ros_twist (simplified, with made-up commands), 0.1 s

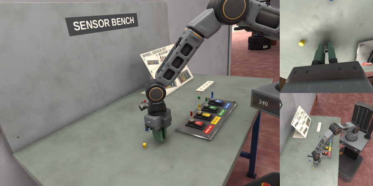R 562 -163 25, 0 0 -100, -91 -42 0, 13. Base. Camera 794 404 435, -28 -90 -34, -93 34 -13

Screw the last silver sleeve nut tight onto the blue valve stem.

twist: {linear: {x: -0.121, y: -0.050, z: 0.120}, angular: {x: 0.04, y: -0.02, z: 0.70}}
gripper: {position: 0.000}
cmd_vel: {linear: {x: 0.000, y: 0.000}, angular: {z: 0.00}}
